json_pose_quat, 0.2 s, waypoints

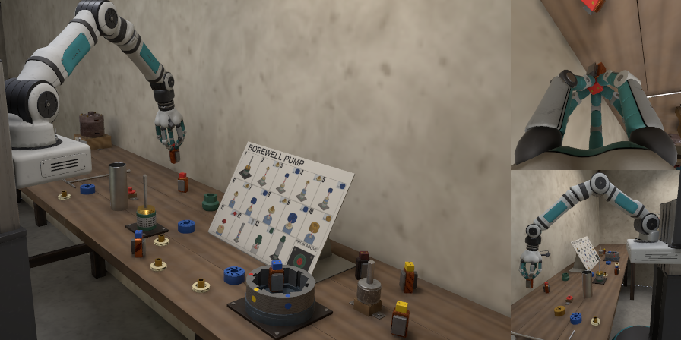R 707 236 155, 22 5 -97, -6 100 4, 16, tips 0 -16 146, 17 -6 146, 9 13 146, -9 13 145, -16 -5 146. Base. Camera -536 -1321 638, 71 65 -28, 68 -73 2
{"arm": {"position": [0.707, 0.236, 0.155], "rotation": [0.112, -0.029, 0.993, 0.021], "gripper": 0.016, "thumb": [0.000, -0.016, 0.146], "index": [0.017, -0.006, 0.146], "middle": [0.009, 0.013, 0.146], "ring": [-0.009, 0.013, 0.145], "little": [-0.016, -0.005, 0.146]}, "base": [0.000, 0.000, 0.000]}

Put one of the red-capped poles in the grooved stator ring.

{"arm": {"position": [0.687, 0.195, 0.184], "rotation": [0.179, 0.022, 0.982, 0.049], "gripper": 0.001, "thumb": [0.000, -0.009, 0.142], "index": [0.005, -0.002, 0.139], "middle": [0.006, 0.004, 0.141], "ring": [-0.007, 0.006, 0.141], "little": [-0.005, -0.002, 0.140]}}
